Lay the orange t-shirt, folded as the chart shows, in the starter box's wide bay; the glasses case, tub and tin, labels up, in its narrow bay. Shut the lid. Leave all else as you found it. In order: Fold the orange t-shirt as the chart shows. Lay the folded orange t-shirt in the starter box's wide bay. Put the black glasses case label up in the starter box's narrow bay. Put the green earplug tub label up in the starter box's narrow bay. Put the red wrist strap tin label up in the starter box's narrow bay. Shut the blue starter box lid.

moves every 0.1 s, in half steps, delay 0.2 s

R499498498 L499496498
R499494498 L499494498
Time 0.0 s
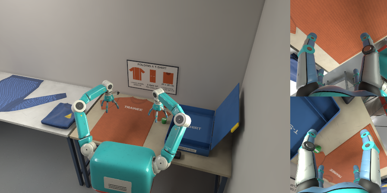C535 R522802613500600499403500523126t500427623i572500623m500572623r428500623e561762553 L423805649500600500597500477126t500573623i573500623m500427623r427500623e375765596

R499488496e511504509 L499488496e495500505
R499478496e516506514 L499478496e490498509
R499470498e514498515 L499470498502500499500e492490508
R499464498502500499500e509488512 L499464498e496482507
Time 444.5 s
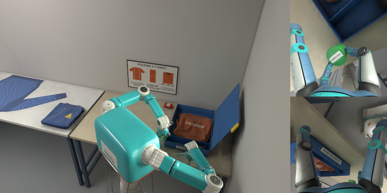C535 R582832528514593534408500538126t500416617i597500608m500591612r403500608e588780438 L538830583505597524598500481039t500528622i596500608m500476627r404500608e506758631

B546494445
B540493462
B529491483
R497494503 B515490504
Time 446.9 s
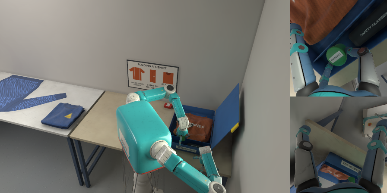C535 R603832517521593530419500558126t500416617i597500608m500591612r403500608e587780429 L572837588508597524595500468039t500528622i596500608m500476627r404500608e545763640

L500528500
L498528499
L498528499
L500528500
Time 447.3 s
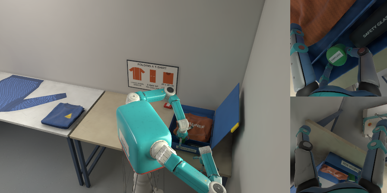C535 R603832517521593530419500558126t500416617i597500608m500591612r403500608e587780429 L572844588508597524595500468039t500528622i596500608m500476627r404500608e545767639

L500528500
L501524498
L506516496
L510510496
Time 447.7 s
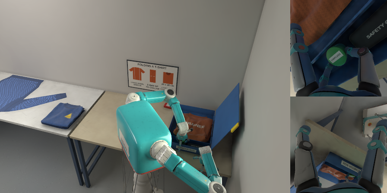C535 R603832517521593530419500558126t500416617i597500608m500591612r403500608e587780429 L572851588508597524595500468039t500528622i596500608m500476627r404500608e545772638

L509506495
L505504498
Lt500501502
Lt500502503
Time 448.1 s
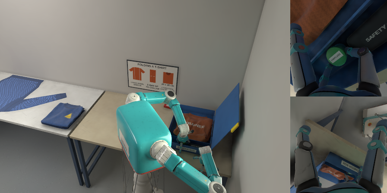C535 R603832517521593530419500558126t500416617i597500608m500591612r403500608e587780429 L574854587508597524595500468038t500527622i596500608m500476627r404500608e545773636

Lt500502503
Lt500496501
Lt500489498
Lt500483494
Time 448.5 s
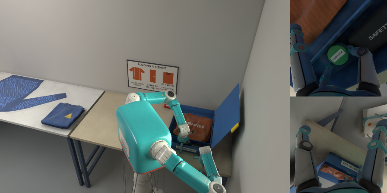C535 R603832517521593530419500558126t500416617i597500608m500591612r403500608e587780429 L574854587508597524595500468040t500535626i596500608m500482626r404500608e545773636

Lt500499498m500494500
Lt500510499m500493499
Lt500522499m500493499
Lt500523499m500492499
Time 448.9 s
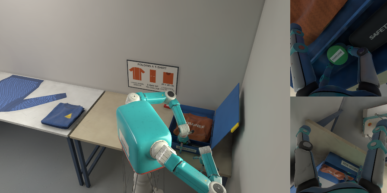C535 R603832517521593530419500558126t500416617i597500608m500591612r403500608e587780429 L574854587508597524595500468040t500532625i596500608m500479626r404500608e545773636

Lt500517500m500488501
Lt500506501m500491501
Lt500492503m500495501
Lt500486503
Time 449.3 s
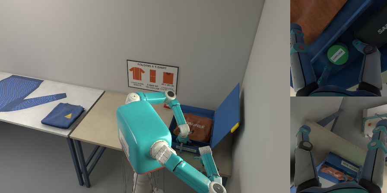C535 R603832517521593530419500558126t500416617i597500608m500591612r403500608e587780429 L574854587508597524595500468074t500555624i596500608m500468626r404500608e545773636

Lm500499500
Lm500499499
Lm500499498
Lm500499498
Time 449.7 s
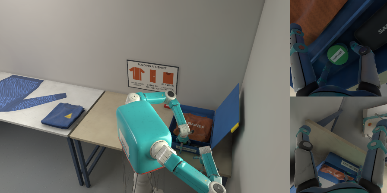C535 R603832517521593530419500558126t500416617i597500608m500591612r403500608e587780429 L574854587508597524595500468065t500544627i596500608m500465626r404500608e545773636

Lm500499498
L498496499
L498490499
L500480500
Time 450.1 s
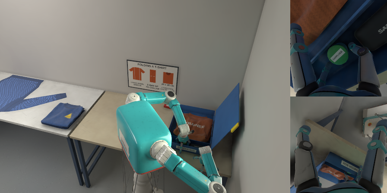C535 R603832517521593530419500558126t500416617i597500608m500591612r403500608e587780429 L574854587508597524595500468064t500541628i596500608m500464624r404500608e545773636

L500466500
L498452499
L498434499
L497424503
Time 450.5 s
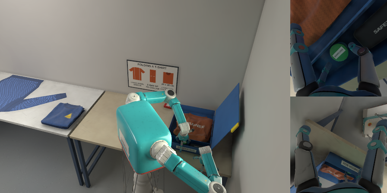C535 R603832517521593530419500558126t500416617i597500608m500591612r403500608e587780429 L574847587508597523595500468064t500541628i596500608m500464623r404500608e545769638

L493432512
L487448525
L482458547
L476464566
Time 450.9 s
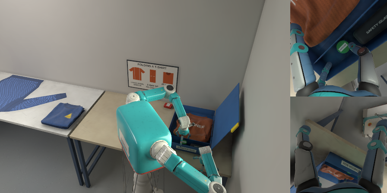C535 R603832517521593530419500558126t500416617i597500608m500591612r403500608e587780429 L573833590508597523595500468064t500541628i596500608m500464623r404500608e544760642

L474474576
L475484580
L476492577
L478496573499502502500e448482552
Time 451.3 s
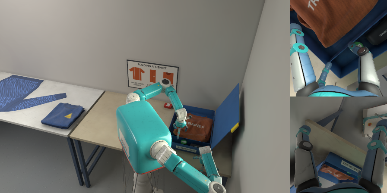C535 R603832517521593530419500558126t500416617i597500608m500591612r403500608e587780429 L568828606508597523595500468064t500541628i596500608m500464623r404500608e534755657

L479498571497502501500
L479498571497502501500
L478500573
L480498572500502500500
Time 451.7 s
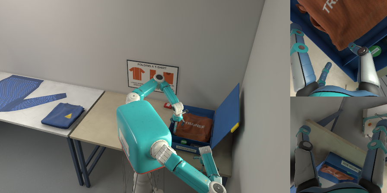C535 R603832517521593530419500558126t500416617i597500608m500591612r403500608e587779429 L564828621508597522594500467064t500541628i596500608m500464623r404500608e525752665

L480498572500502500500
L480498574497502501500
L480500574497504501500
L481500575
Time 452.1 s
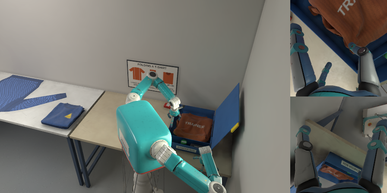C535 R603832517521593530419500558126t500416617i597500608m500591612r403500608e587780429 L559828639508597521594500465064t500541628i596500608m500464623r404500608e507750676

L483500575500502500500
L483500575498502499500
L484500574498502499500
L484502574
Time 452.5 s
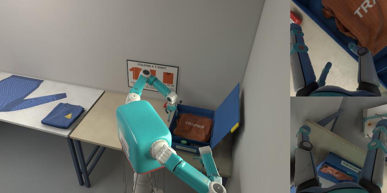C535 R603832517521593530419500558126t500416617i597500608m500591612r403500608e587780429 L556828654508598520593500463064t500541628i596500608m500464623r404500608e497749680

L484502574499502502500e461490505
L484502574497504501500e466492503
L487500573e466492503
L488502573
